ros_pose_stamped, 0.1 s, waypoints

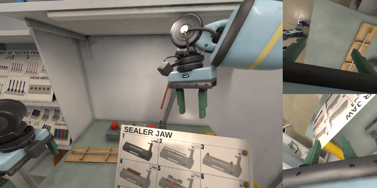R 451 -118 355, -18 -17 -97, 67 70 -25, 45. L 361 358 164, 1 -1 -100, 100 8 1, 110. Base. Head 5 22. Camera 197 8 509, 92 8 -38, 9 -100 0
right_pose: {position: {x: 0.4505, y: -0.1185, z: 0.3551}, orientation: {x: -0.370, y: -0.921, z: 0.113, w: 0.051}}
right_gripper: {position: 0.0453}
left_pose: {position: {x: 0.3613, y: 0.3582, z: 0.1636}, orientation: {x: 0.679, y: 0.734, z: -0.001, w: 0.009}}
left_gripper: {position: 0.1100}
base: {forward: 0.0000, left: 0.0000, turn_left: 0.000}
head: {pan: 0.087, tilt: 0.390}

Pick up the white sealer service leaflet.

right_pose: {position: {x: 0.4726, y: -0.1043, z: 0.3074}, orientation: {x: -0.606, y: -0.767, z: 0.165, w: 0.134}}
left_pose: {position: {x: 0.3616, y: 0.3574, z: 0.1637}, orientation: {x: 0.680, y: 0.734, z: 0.002, w: 0.010}}
base: {forward: -0.0003, left: 0.0002, turn_left: -0.001}
